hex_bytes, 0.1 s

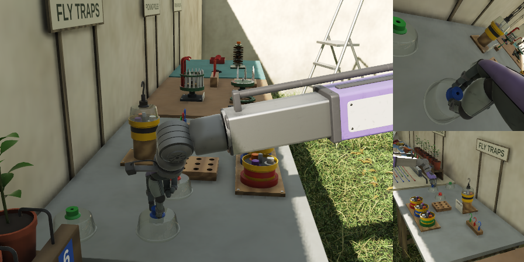R -90 458 845, 0 100 0, -31 0 95, 20, tips 15 29 122, 24 63 123, 6 64 123, -8 30 75, -17 31 67. Base. Camera 521, 0 30 95, 100 0 0

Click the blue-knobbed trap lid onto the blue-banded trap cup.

7C882578E800800800F2C80181F7E88007F47F37F37E77F48017FD7EE8077F97E9800800800
